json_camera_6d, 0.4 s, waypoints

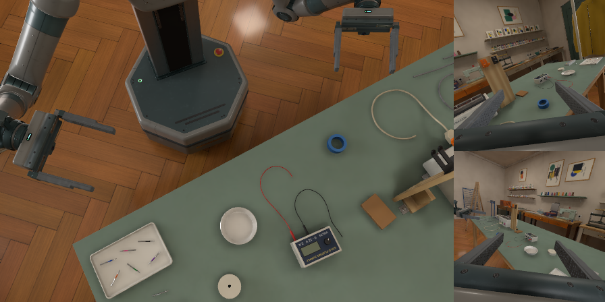R -287 16 840, 96 26 -1, -26 92 -28, 128. L 364 -223 992, -13 96 -24, -98 -8 20, 128. Camera 1043, 0 -31 -95
{"right": {"position": [-0.287, 0.016, 0.840], "rotation": [0.065, -0.277, -0.959, -0.256, 0.924, -0.285], "gripper": 0.128}, "left": {"position": [0.364, -0.223, 0.992], "rotation": [-0.177, -0.260, -0.949, -0.975, -0.083, 0.204], "gripper": 0.128}}

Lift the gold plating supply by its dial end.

{"right": {"position": [-0.287, 0.031, 0.883], "rotation": [0.066, -0.278, -0.958, -0.256, 0.923, -0.285], "gripper": 0.128}, "left": {"position": [0.364, -0.209, 1.035], "rotation": [-0.177, -0.260, -0.949, -0.975, -0.082, 0.205], "gripper": 0.128}}
